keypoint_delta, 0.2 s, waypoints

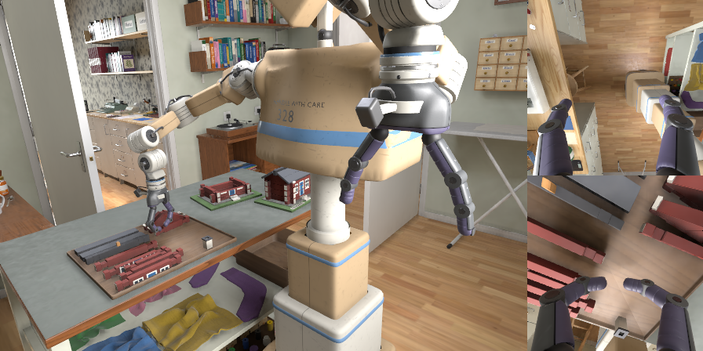R -362 515 1104, 1 100 -1, 36 0 93, 21, tips 0 -19 130, 0 18 130. L 156 176 410, 0 100 0, -71 0 71, 126, tips 0 75 146, 0 -74 147. Base. Camera 575, -2 30 95, 100 5 0

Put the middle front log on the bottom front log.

R478503450514500498483499504t500500500i500499500 L500500500 B500500500
